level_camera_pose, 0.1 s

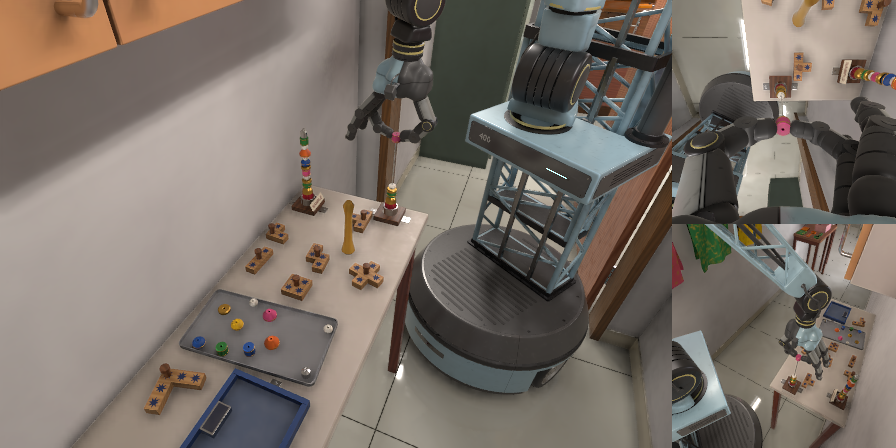R 127 441 842, -4 100 2, -89 -5 45, 14, tips 0 -21 158, 30 95 176, 0 17 160, -30 94 176. Base. Camera 1357, -1 63 77, 100 1 0
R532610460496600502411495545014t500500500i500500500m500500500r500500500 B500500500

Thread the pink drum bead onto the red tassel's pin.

R532612461496600502411495545000t500503499m500494498
